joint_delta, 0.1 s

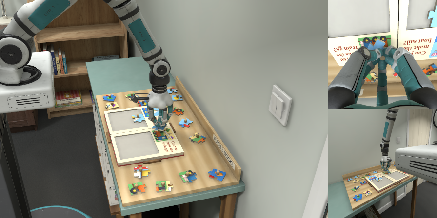R joints 3 43 110 -1 27 -33, 551 -29 86, 0 -1 -100, 87 50 0, 6, tips 0 -10 146, 10 -3 147, 7 9 146, -7 9 146, -10 -3 147. Torso joints 780. Base. Camera 228 -1215 911, 24 82 -53, 96 -27 1

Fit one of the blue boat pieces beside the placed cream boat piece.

R468481543509475724501t500517489i474508481m485480482r515479482l525508481 B500500500
